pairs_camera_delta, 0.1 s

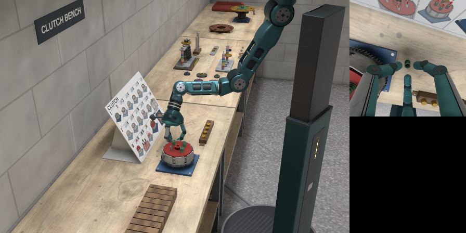R -8 109 1931, 2 88 47, 50 -42 76, 30, tips 0 -23 152, 20 12 152, -20 11 153. Base. Camera 1905, -2 -88 -47

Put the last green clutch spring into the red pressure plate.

position x=+0 y=+3 z=+2 grip=-2 thumb thumb_x=+0 thumb_y=+2 thumb_z=+0 index index_x=-2 index_y=-1 index_z=+0 middle middle_x=+2 middle_y=-1 middle_z=+0
